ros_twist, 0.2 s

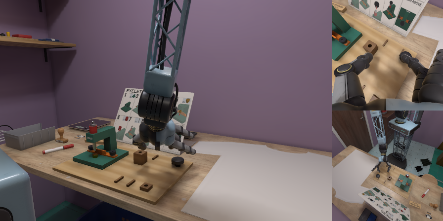R 699 289 108, 53 50 -68, 69 -72 1, 79, tips 0 -53 176, 30 125 157, 0 49 178, -30 124 157. Base. Camera 140 -244 405, 73 65 -21, 66 -75 0

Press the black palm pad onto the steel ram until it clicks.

twist: {linear: {x: 0.145, y: -0.145, z: -0.088}, angular: {x: 0.00, y: 0.00, z: 0.00}}
gripper: {position: 0.079}
thumb: {thumb_x: 0.000, thumb_y: 0.000, thumb_z: 0.000}
index: {index_x: 0.000, index_y: 0.000, index_z: 0.000}
middle: {middle_x: 0.000, middle_y: 0.000, middle_z: 0.000}
ring: {ring_x: 0.000, ring_y: 0.000, ring_z: 0.000}
cmd_vel: {linear: {x: 0.000, y: 0.000}, angular: {z: 0.00}}
